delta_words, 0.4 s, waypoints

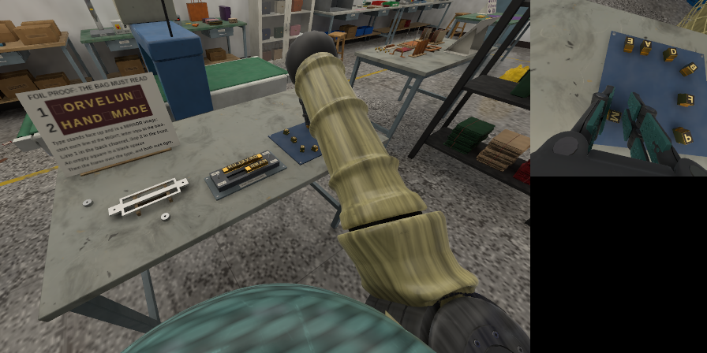R 225 491 851, 22 87 -45, -89 0 -45, 25. Base. Camera 542, 0 72 70, 100 0 0

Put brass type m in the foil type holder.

R down 3 tipaway 0 B500500500
